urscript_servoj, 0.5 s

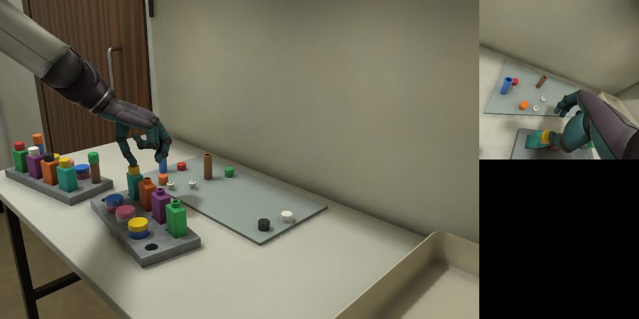R joints -36 16 -10 108 -53 44 96, 526 117 107, 10 -6 -99, 83 -55 11, 35, tips 15 22 124, 24 72 126, 6 72 125, -10 40 66, -22 39 59. Torso joints 632. Base. Camera 32 -572 430, 70 61 -37, 66 -75 1
servoj([-0.6356, 0.2868, -0.1826, 1.8896, -0.9173, 0.7750, 1.6737])
rq_move(161)
set_thumb([0.015, 0.022, 0.124])
set_index([0.024, 0.072, 0.126])
set_middle([0.006, 0.072, 0.125])
set_ring([-0.010, 0.040, 0.066])
set_little([-0.022, 0.039, 0.059])
set_torso([0.632])
set_base([0.000, 0.000, 0.0000])

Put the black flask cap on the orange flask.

servoj([-0.5609, 0.3083, -0.2134, 1.8422, -0.8656, 0.7715, 1.6097])
rq_move(157)
set_thumb([0.015, 0.021, 0.125])
set_index([0.023, 0.072, 0.126])
set_middle([0.006, 0.073, 0.125])
set_ring([-0.010, 0.040, 0.065])
set_little([-0.021, 0.039, 0.059])
set_base([0.000, 0.000, 0.0002])
